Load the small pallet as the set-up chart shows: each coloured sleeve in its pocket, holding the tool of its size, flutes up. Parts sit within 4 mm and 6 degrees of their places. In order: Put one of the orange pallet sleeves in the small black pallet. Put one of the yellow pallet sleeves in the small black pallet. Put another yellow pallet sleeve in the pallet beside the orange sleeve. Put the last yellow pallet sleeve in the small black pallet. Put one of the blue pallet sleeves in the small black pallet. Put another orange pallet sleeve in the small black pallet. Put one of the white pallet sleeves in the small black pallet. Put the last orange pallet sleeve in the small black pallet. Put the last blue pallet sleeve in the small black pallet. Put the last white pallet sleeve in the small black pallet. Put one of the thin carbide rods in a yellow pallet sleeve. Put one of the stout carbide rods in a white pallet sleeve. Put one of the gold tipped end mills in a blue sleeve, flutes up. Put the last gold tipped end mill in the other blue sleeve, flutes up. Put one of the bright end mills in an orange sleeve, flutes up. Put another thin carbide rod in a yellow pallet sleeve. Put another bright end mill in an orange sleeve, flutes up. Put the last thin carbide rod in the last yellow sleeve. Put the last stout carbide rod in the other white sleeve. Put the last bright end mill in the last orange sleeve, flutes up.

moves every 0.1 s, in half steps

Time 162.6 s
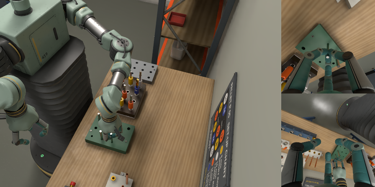C552 R414689352500600500541500591045t500469646i526515646m474515646e357651318 L479733378500600500457500410002t500508646i508496646m490495646e487671449

L511406575500488500500
L514416599500486500500
L516426616500486500500
L518436626501486502500
L519440628501486502500
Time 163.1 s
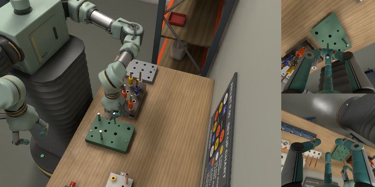C552 R414690353500600500541500591045t500469646i526515646m474515646e357650318 L482717396501600499465500406002t500508646i508496646m490495646e498663465

L519444630501486502500i486505492m514507491
L519452630503484501500e541484613
L518464626502486499500
L515488608502486499500
L510510584500486500500
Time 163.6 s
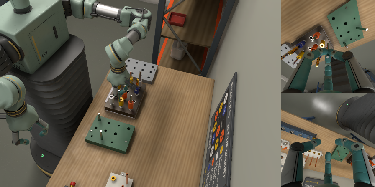C552 R414689353500600500541500591045t500469646i526515646m474515646e357650318 L486709420501600499474500403002t500508646i508496646m490495646e507660487

L505526554501486502500
L502528529501486502500
hold
L500510504502494499500
hold
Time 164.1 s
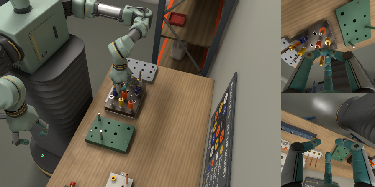C552 R414690352500600500541500591045t500469646i526515646m474515646e356650318 L487714426500600500482500402002t500508646i508496646m490495646e508664493

hold
hold
hold
L499502503i486504492
L499506503
L497512503
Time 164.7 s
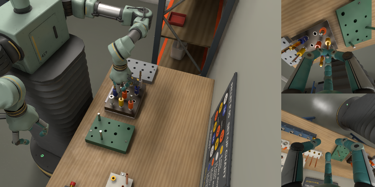C552 R414690352500600500541500591045t500469646i526515646m474515646e356650318 L487714426500600500483500402002t500507646i508495646m490495646e508664493

L497512503
L499512503
L499512503
L501514502
L501514502
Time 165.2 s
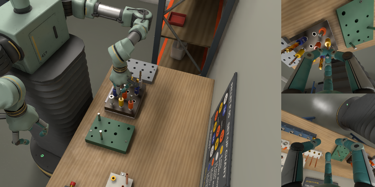C552 R414690352500600500541500591045t500469646i526515646m474515646e356650318 L487717426500600500483500402002t500507646i508495646m490495646e507666493

L501512502
L501512502
L499512503
L499512503
L499512503t500492496m515506491
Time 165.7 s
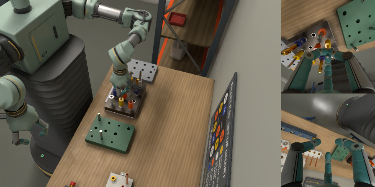C552 R414690352500600500541500591045t500469646i526515646m474515646e356650318 L487720426500600500483500402002t500507646i508495646m490495646e507668493

L499512503
L499514503
L499514503
L499512503
L499512503
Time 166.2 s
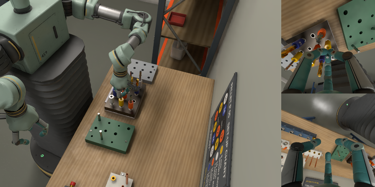C552 R414690352500600500541500591045t500469646i526515646m474515646e356650318 L487724426500600501483501402002t500507646i508495646m491494646e507670493

hold
hold
hold
L499498503t500494497i488503494m512506493
L499492503t500498499i495501498m505502498
L499468503t500501500i501500500m499500500
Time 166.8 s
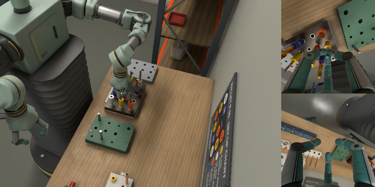C552 R414690352500600500541500591045t500469646i526515646m474515646e356650318 L487724426500600500483500402003t500507646i508495646m490494646e507670493

L497444497t500502500i502499500m498499500
L486430475t500503500i503499500m498499500
L474436448t500504500i503498500m497498500
L459458415t500511500i508495500m492495500e479482405
L447482389m494496500e467494380
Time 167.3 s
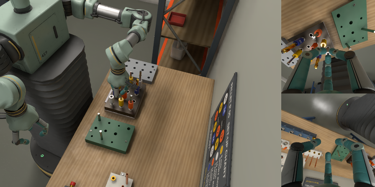C552 R414689353500600500541500591045t500469646i526515646m474515646e356650318 L484714420500600500483500402013t500513646i513493646m486492646e506663486

L439502373t500508500e454508368
L437516368
L437524368
L438532371
L445548388
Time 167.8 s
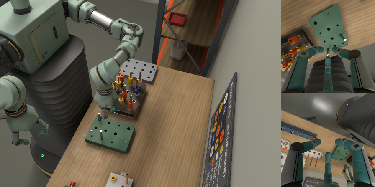C552 R414690352500600500541500591045t500469646i526515646m474515646e357650318 L474716396500600501483501402026t500521646i518489646m482489647e495665460

L455556410
L472556442
L485546471
L494528489
hold
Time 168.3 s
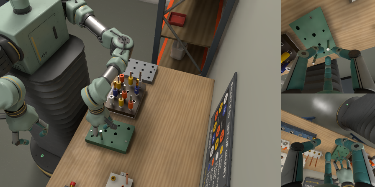C552 R414690352500600500541500591045t500469646i526515646m474515646e357650318 L467727381500600501483501402026t500521646i518489646m482489647e487670449

hold
hold
hold
L500516504t500496500i496503500m504503500
L500532504e493534503
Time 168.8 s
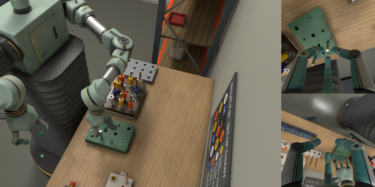C552 R414690352500600500541500591045t500469646i526515646m474515646e357650318 L467728381500600500483500402025t500521646i518489647m482489647e487671449

L500540506e493536503
L498536505t500496501i496503500m504503500
L498524505t500496501i496502500m504502500
L499514503t500496500i496502500m504502500
L499506503t500494500i495502500m505502500
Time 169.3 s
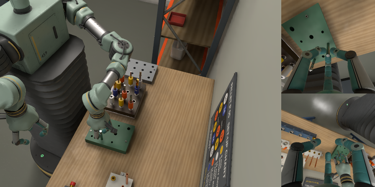C552 R414690352500600500541500591045t500469646i526515646m474515646e357650318 L467735382500600500483501402011t500514647i512493647m488493647e486676449

Lt500494500i495502500m505503500
Li495503500m505503500
Lt500498498i496503497m504503497
L499494503t500494495i491506493m510506493
L499486503t500490493i486509490m514508490
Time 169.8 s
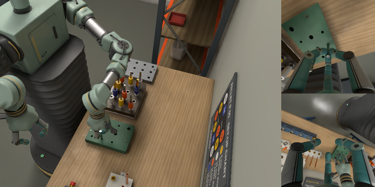C552 R414690352500600500541500591045t500469646i526515646m474515646e357650318 L467736382500600500483500402006t500511647i510495647m491495647e486676449

L499464503i486508491
L498438507i487507492m513507492
L502414523
L506402545
L511406575
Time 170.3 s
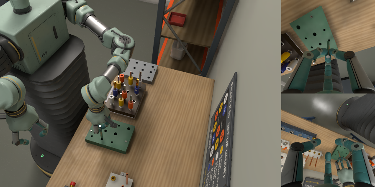C552 R414690352500600500541500591045t500469646i526515646m474515646e357650318 L467725384500600500483500402004t500511646i509495646m492495646e489669451

L514414599e556462573
L517426618e560468591
L520436625e555476595
L520440627e554472603
L519444630
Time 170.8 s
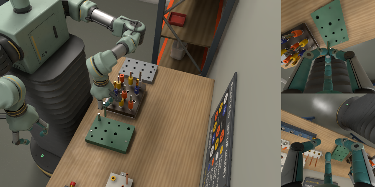C552 R414689353500600500541500591045t500469646i526515646m474515646e357649318 L471710405500600500483500402004t500511646i509495646m492495646e500662468

L519454628
L517464624
L515486608
L511508586
L506524555
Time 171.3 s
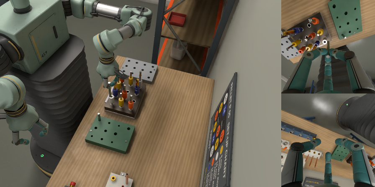C552 R414689353500600500541500591045t500469646i526515646m474515646e357650318 L474705427501600500483500402004t500511646i509495646m492495646e507659487

L502528529
L501520513
L500510504
hold
Li486506492
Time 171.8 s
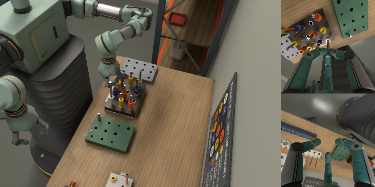C552 R414690352500600500541500591045t500469646i526515646m474515646e356650318 L475709430500600500483500402004t500511646i509495646m492495646e507662491

hold
hold
L499498503
L499502503
L500504504
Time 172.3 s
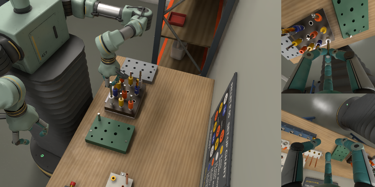C552 R414690352500600500541500591045t500469646i526515646m474515646e357650318 L475709430500600500483500402004t500510646i509495646m492495646e507662491

L500506504
L500506504
L499508503
L499510503
L499512503
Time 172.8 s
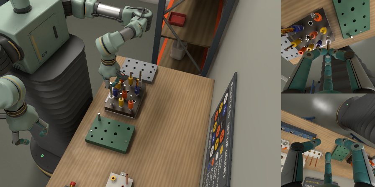C552 R414690352500600500541500591045t500469646i526515646m474515646e356650318 L475712430500600500483500402004t500510646i509495646m492495646e507663491

L499512503
L499512503
L499512503
L499514503
L499514503
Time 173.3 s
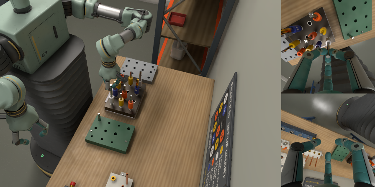C552 R414690352500600500541500591045t500469646i526515646m474515646e356650318 L475715430500600500483500402004t500510646i509495646m492495646e507665491

L499512503e498520501
L499512503e498520501
L499512503e498518501
L497512503
L497512503
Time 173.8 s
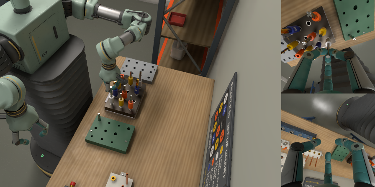C552 R414690352500600500541500591045t500469646i526515646m474515646e357650318 L475718430500600500483500402004t500510646i509495646m492495646e507668492

L499512503
L499512503
L499510503
hold
hold
Lt500491496
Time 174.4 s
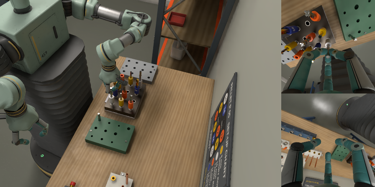C552 R414690352500600500541500591045t500469646i526515646m474515646e357650318 L475720430500600500483500402004t500510646i509495646m492495646e507670492

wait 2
L499498503t500496498i493503496m506504496
L499492503t500500499i499500500m501500500
L499470503t500502500i501499500m499499500
L497448499t500503500i502499500m498499500
L489438487t500503500i503498500m497498500
L477450468t500508500i507496500m492496500
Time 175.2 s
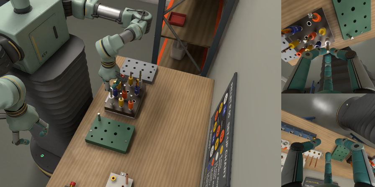C552 R414690353500600500541500591045t500469646i526515646m474515646e357650318 L474713429500600500483500402011t500514646i512493646m489493647e507666491

L461486442t500508500i508495500m491495500
L451522420m493496500
L444556408
L446576407e458560407
L452584424498500501500e456570423
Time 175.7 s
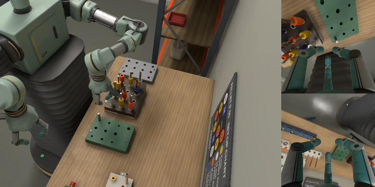C552 R414690352500600500541500591045t500469646i526515646m474515646e357650318 L466718415500600501483501402028t500522646i519489646m481489647e502668474

L463584443t500501500
L477568468
L488552485
hold
L498514501
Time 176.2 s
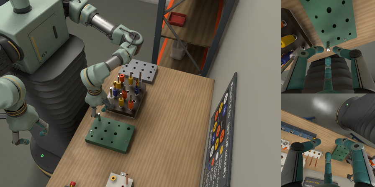C552 R414690353500600500541500591045t500469646i526515646m474515646e357650318 L462731407500600500483500401029t500523646i519489646m481489647e497678467

hold
hold
hold
hold
L499514503t500496500i496503500m504503500
L499530503
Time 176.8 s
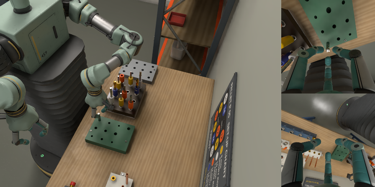C552 R414690352500600500541500591045t500469646i526515646m474515646e357650318 L462733407500600500483500402025t500521646i518490647m482490647e497679468

L500538504m504503500
L500536504t500496501i496502500m505502500
L499524503t500496501i496502500m505502500e497506499
L499516503t500496500i496502500m505502500e501494497
Lt500494500i495502500m505503500
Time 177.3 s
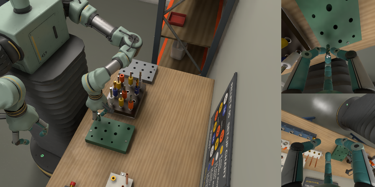C552 R414690352500600500541500591045t500469646i526515646m474515646e357650318 L462739407500600500483500402012t500515647i512493647m488493647e496682468

Lt500494500i496502500m505503500
Lt500495500i495503500m505503500
Lt500498498i496503497m504503497
L499494503t500494496i491506494m509506494
L499488503t500490494i486508491m514508490
L499462503t500489494
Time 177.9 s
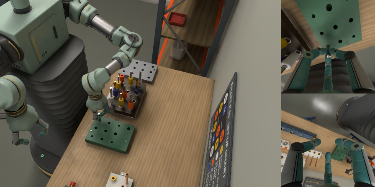C552 R414690352500600500541500591045t500469646i526515646m474515646e357650318 L462739407500600500483500402007t500512647i510495646m491495647e496681468

L500434504500498500500
L500398506500494500500
L502372512500490500500i487507492
L507356525500486500500e520410507
L513352540500484500500e524408523
